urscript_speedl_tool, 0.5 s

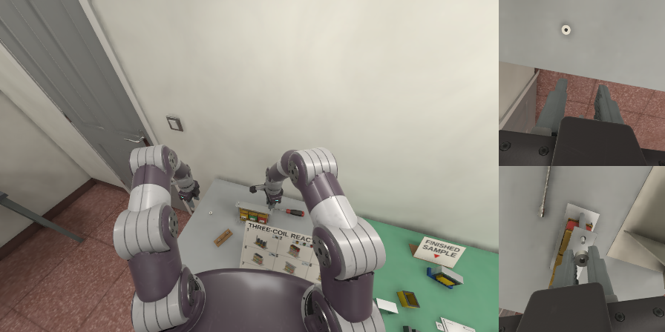R 103 710 434, 0 100 0, 27 0 -96, 17. L -282 734 464, 0 100 -1, -30 -1 -95, 36. Base. Camera 905, 0 71 70, 100 0 0

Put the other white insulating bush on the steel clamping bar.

speedl(in_tool([0.004, 0.003, -0.001, 0.00, 0.00, 0.00]), a=5) # right
rq_move(255) # right
speedl(in_tool([0.069, -0.066, 0.175, 0.00, 0.00, 0.03]), a=5) # left
rq_move(158) # left
set_base([0.000, 0.000, 0.000])
